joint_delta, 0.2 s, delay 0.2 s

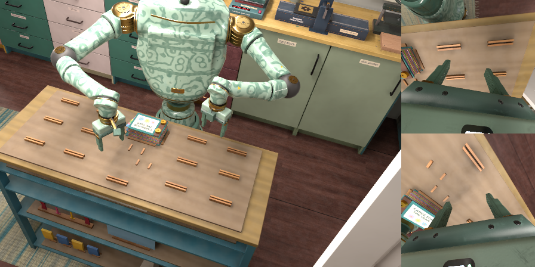R joints 83 40 -81 92 116 -111 42, 511 -218 138, 0 -1 -100, 71 -70 1, 80. L joints 74 43 -75 122 118 -121 -96, 385 165 140, -1 0 -100, 54 84 0, 80. Torso joints 359. Base. Camera 1417 66 1166, -70 3 -72, -5 99 10

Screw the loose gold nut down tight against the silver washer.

done
